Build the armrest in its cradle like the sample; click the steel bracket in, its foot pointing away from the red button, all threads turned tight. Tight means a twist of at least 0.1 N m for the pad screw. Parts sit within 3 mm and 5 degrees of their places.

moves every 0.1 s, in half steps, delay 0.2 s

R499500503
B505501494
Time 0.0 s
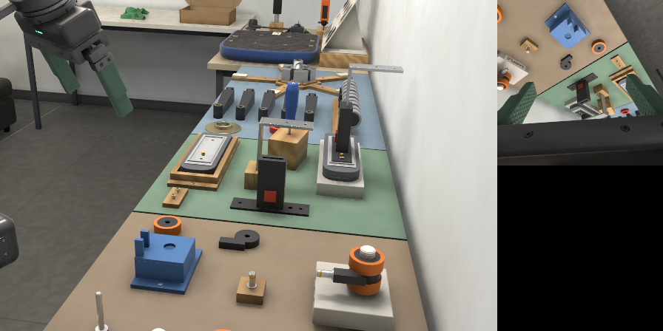C523 R452551420526590534426496567110e365459445

B518504480
B533507464
B543508455
B542508456
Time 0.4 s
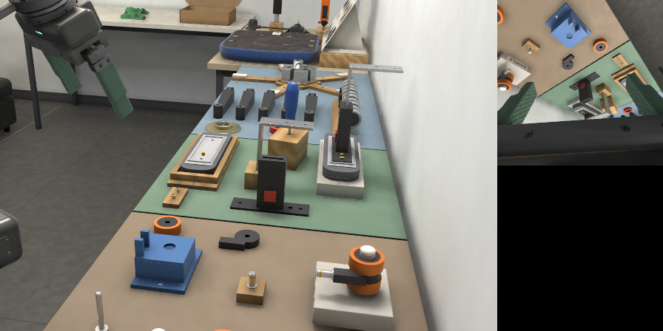C523 R454551420528590533430496571110e368459451

B531506466
B514503483
hold
R495498493
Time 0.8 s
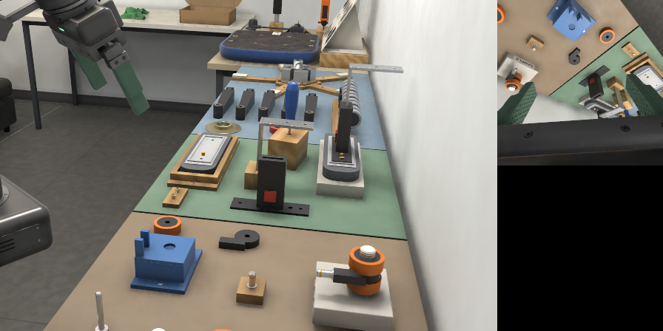C523 R459551424531591529437496578110e376459462

hold
hold
hold
hold
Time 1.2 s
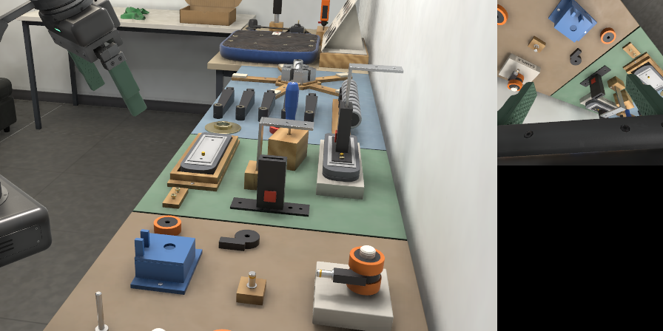C523 R458551423531590530437496577110e375459462

hold
R508508521500464500460
R516516537500428500460
R522520543500414500460
R520520542499414498500
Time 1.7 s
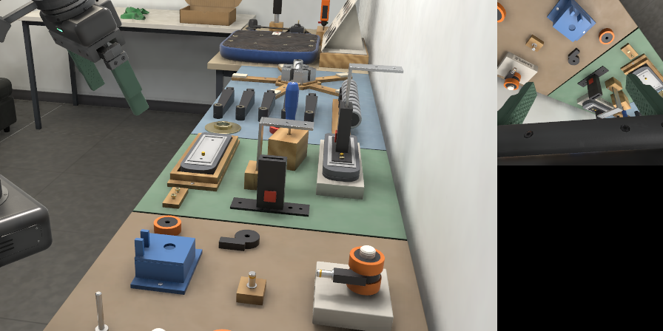C523 R459552426525590534424496565110e381460459

R518520542499416498471
R517520541500416500500
R517518539502414499500
R516518537502414499500
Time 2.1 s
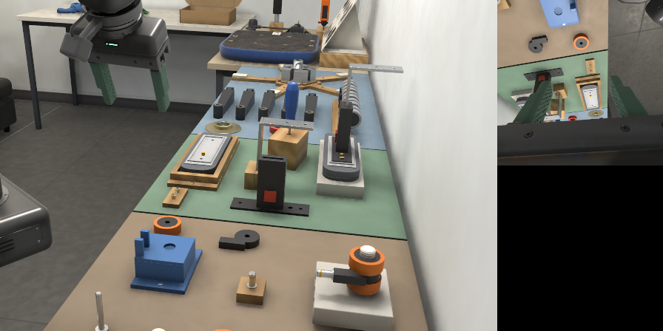C523 R463557434500591542400497507070e395462455

R517518534500414500500
R519520534500414500500
R518520532502416499500
R520520531502416499500
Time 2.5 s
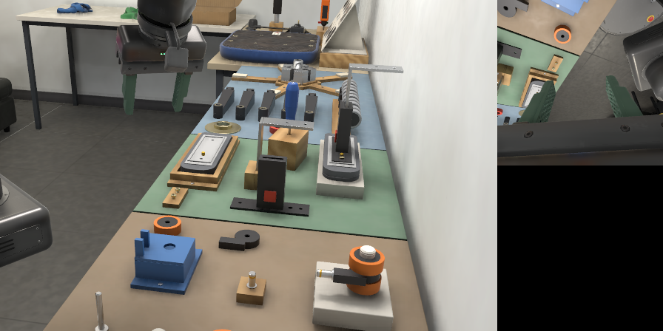C523 R467561442474590534416497445062e408465456

R520518531500414500500
R522518530500414500500
R523518528502416499500
R525520527502416499500
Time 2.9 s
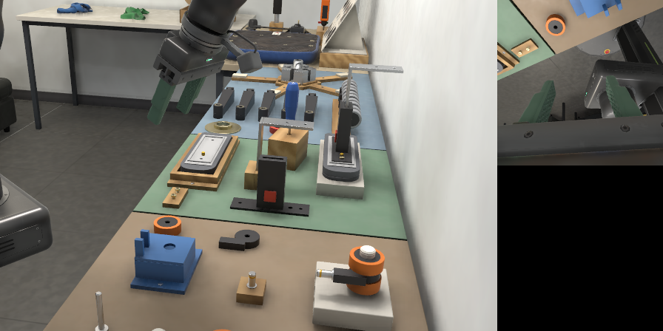C523 R472565448459590512466497406062e418469462

R526520529500414500500
R528520530500414500500
R528518528502414499500
R529518527502414499500
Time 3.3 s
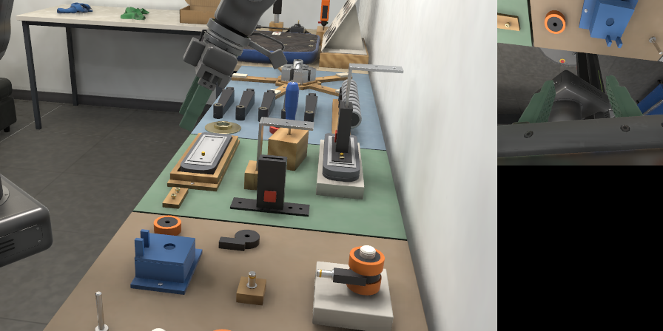C523 R478569454459590486528498404062e422471470

R531518531502416499500
R533520532500416500500
R533518532499414498500
R533518532500414500500
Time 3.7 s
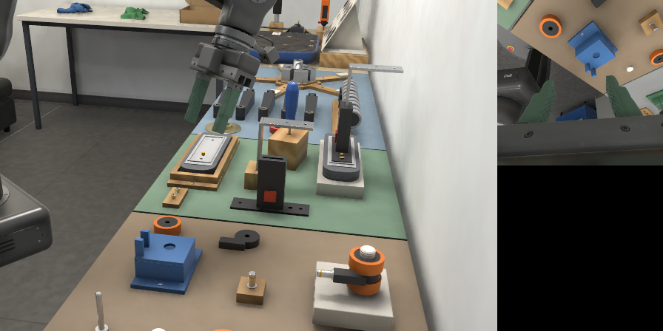C523 R485574461475590465580499440062e422472477

R534518534500416500500
R535518536500416500500
R534518539502414499500
R534518539502414499500
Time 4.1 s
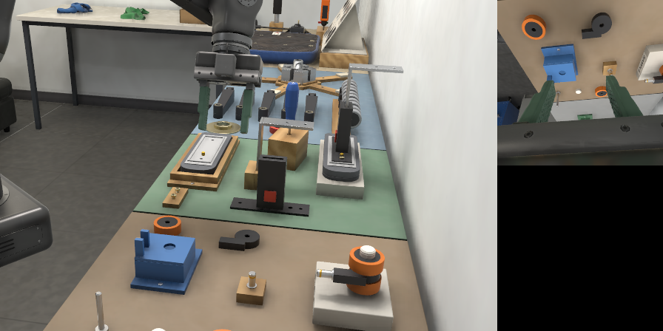C523 R493578468500590456600499499062e420471481

R534518539500414500500
R532518541500414500500
R531518544500414500500
R531518544500416500500
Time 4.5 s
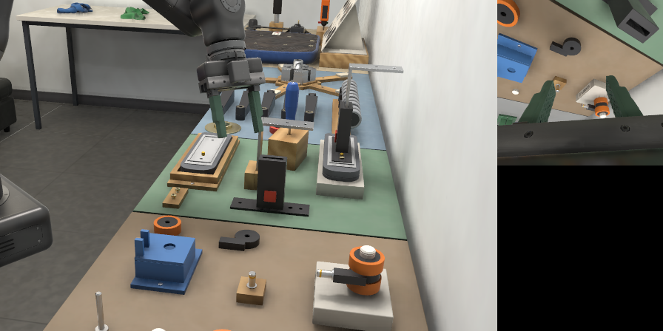C523 R501583477526590465580500560062e418470482

R529518543502420499500
R525516538502428499500
R515508524499450498500
R506502511499476498500
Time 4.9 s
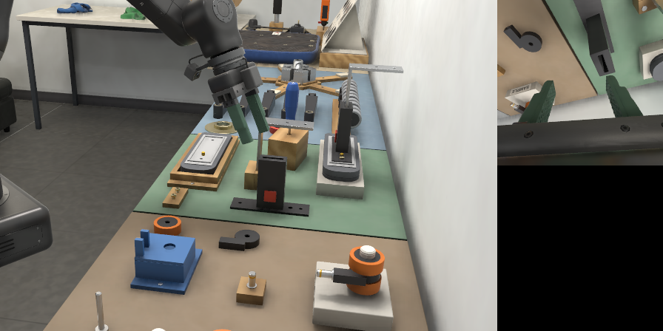C523 R508587486541590486531500595062e419471482

R500500504500492500500
hold
hold
hold
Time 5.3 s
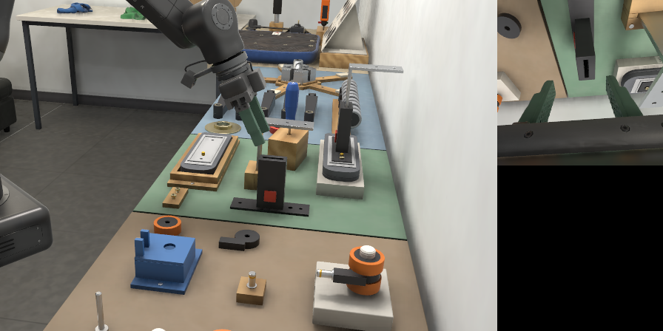C523 R510588489543590493514500599062e419471482

hold
R497498499
R495496498
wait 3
R507536508
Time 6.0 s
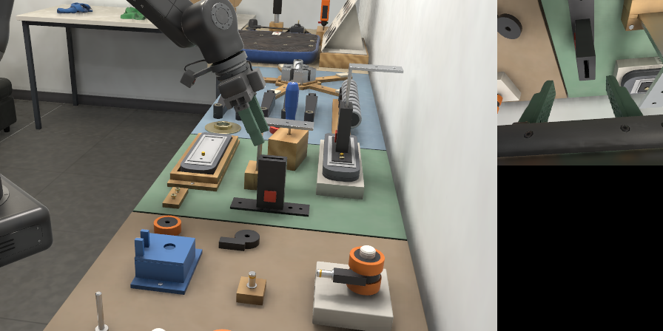C523 R509587488543590493515500599062e419471481

R518574515
R531590510
R534582500
R528562496
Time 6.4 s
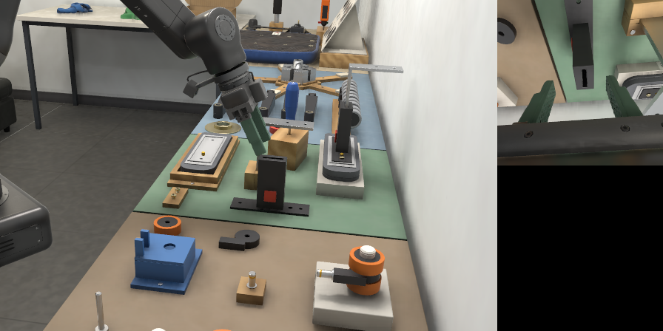C523 R512598490543590493515501599062e429477485

R518542496
R507520497
hold
hold
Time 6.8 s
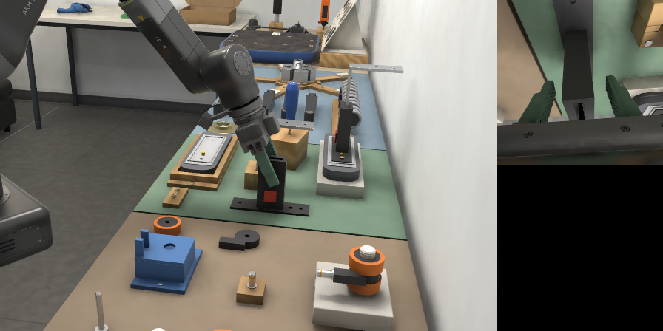C523 R518610490543590493515501599062e439484487

hold
R498498501500500500460
R498498501500500500460
R497498499502500499460
hold
